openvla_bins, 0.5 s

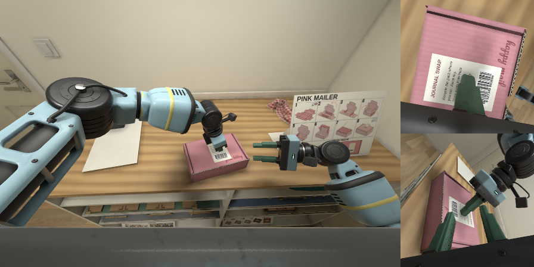R 199 65 503, -95 1 32, -13 -93 -35, 40. L 85 64 609, 28 60 75, 27 70 -66, 0. Base. Head 0 46. Camera 570, 0 -70 -72

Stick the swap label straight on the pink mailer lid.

128 128 128 128 128 128 93 136 144 105 128 128 128 0 128 128 128 128 128
